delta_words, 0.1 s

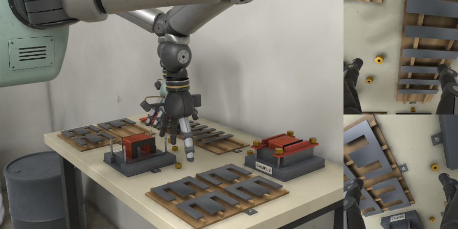R 12 382 1071, 3 100 -3, -28 3 96, 126, tips 0 -74 145, 23 102 129, 0 72 146, -23 103 129. L 6 413 1419, 9 99 -6, 82 -4 56, 126, tips 0 73 145, 23 -103 129, 0 -72 147, -23 -103 129. Base. Camera 470, -1 27 96, 100 3 0

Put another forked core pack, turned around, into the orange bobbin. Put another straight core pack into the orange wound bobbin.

R left 4 down 1 near 22 tipaway 1 cw 23t500501500i500500500m500500500r500500500 L right 21 away 16 tipnear 2t500501500i500500500m500500500r500500500 B500500500
